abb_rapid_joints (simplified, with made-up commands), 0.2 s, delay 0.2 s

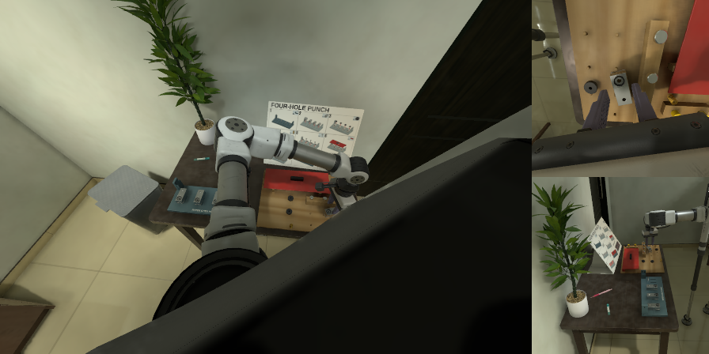R joints 15 92 107 111 94 73 -18, 400 -423 74, -1 0 -100, 95 -31 -1, 35. Torso joints 669. Camera 235 -35 702, 53 -28 -80, -47 -88 0
MoveAbsJ [15.0,92.1,107.0,111.3,93.9,73.2,-18.4], v10, fine, tool0;
g_MoveTo 35.3;
Set_torso [669.3];

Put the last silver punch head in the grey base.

MoveAbsJ [16.0,89.4,110.5,109.8,97.8,70.9,-19.2], v150, fine, tool0;
